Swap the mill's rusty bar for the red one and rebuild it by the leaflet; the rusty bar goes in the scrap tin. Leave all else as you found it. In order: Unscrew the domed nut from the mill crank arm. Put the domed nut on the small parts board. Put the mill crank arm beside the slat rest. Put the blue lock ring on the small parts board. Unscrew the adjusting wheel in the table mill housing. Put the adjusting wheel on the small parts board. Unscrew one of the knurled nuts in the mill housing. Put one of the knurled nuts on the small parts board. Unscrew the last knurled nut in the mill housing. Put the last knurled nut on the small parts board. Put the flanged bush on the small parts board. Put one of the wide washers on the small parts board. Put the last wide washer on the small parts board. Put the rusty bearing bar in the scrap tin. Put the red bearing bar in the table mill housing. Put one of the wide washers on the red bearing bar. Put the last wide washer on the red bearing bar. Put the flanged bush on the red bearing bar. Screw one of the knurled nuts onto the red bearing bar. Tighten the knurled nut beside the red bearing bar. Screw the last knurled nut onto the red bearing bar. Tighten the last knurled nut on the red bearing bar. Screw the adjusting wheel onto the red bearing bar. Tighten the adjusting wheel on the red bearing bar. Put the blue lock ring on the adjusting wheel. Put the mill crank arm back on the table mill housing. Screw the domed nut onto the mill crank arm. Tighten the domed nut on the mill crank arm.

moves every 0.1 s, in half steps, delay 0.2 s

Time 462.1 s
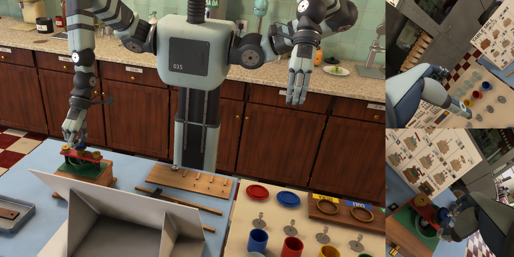C531 R421649470499600500474500404017t514519591i514559592m505537559r492533553e417539527 L567585439500600500525500597081t513510603i518411604m503411605r489410602e616551509

R500458503e511474525
R500478503m500500501
hold
hold
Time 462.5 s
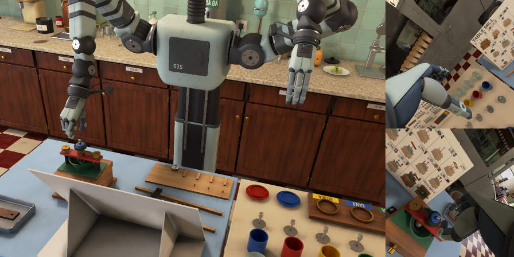C531 R421641470500600500474500404016t514519591i514559592m505536562r492534555e419534532 L567585440500600500525500597081t513510603i518411604m503411605r489410602e616551509

hold
hold
hold
hold
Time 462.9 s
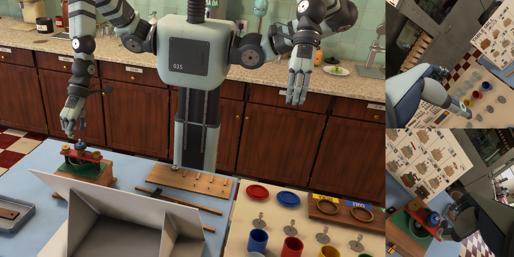C531 R421641470500600500474500404016t514519591i514559592m505536563r492534555e419534532 L567585439500600500525500597081t513510603i518411604m503411605r489410602e616551509

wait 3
R500500503t501498503i500503505m500500504
Rt501491510i501513512m499504519
Rt500480513i502523513m499521536
Rt499474509i504524507m500541537
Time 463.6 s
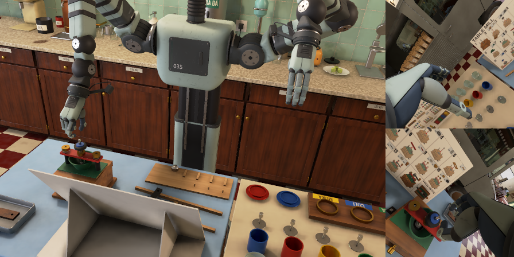C531 R421641470500600500474500404017t514519591i514560593m505536563r492534555e419534532 L567585440500600500525500597081t513510603i518411604m503411605r489410602e616551509

Ri505514502m501550524
Rt499489500i504508499m501534508
Rt499495499m501519500
Rm500506500
